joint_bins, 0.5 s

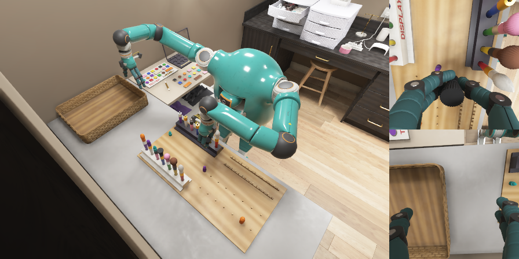R joints 77 105 -34 99 108 -107 -67, 416 -460 266, 0 0 -100, 0 100 0, 126, tips 0 -75 146, 12 74 147, -12 74 147. L joints 108 52 -63 112 -80 98 -93, 421 68 172, -1 0 -100, -100 -2 1, 6, tips 0 13 145, 12 -6 146, -12 -14 147. Torso joints 418. Base. Camera 881 430 955, -47 -45 -76, -67 74 -2

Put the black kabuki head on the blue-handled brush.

128 128 128 128 128 128 128 255 128 128 128 128 128 128 128 128 128 160 78 132 117 145 134 181 0 128 128 128 128 128 128 128 128 128 128 128 128 128
